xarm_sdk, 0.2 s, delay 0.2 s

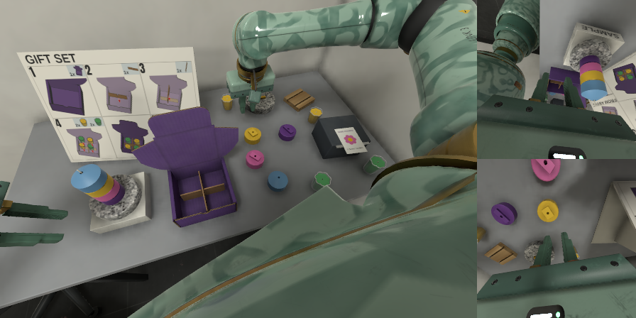R 472 -286 121, 12 -4 -99, 27 96 -1, 20. L 357 192 174, -14 -49 -86, 96 -28 1, 30. Base. Camera 122 -37 518, 45 -28 -85, -53 -85 0
right.set_servo_cartesian([471.7, -286.0, 121.4, -179.6, 7.3, 164.3])
right.set_gripper_position(157)
left.set_servo_cartesian([357.0, 192.2, 174.5, 179.4, 30.3, 73.2])
left.set_gripper_position(232)
base.move(0.0, 0.0, 0.0)

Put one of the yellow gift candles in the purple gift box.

right.set_servo_cartesian([573.3, -293.7, 111.7, -179.3, 8.2, 164.3])
left.set_servo_cartesian([357.0, 192.4, 174.4, 179.4, 30.4, 73.2])
base.move(0.1, -0.2, 0.0)
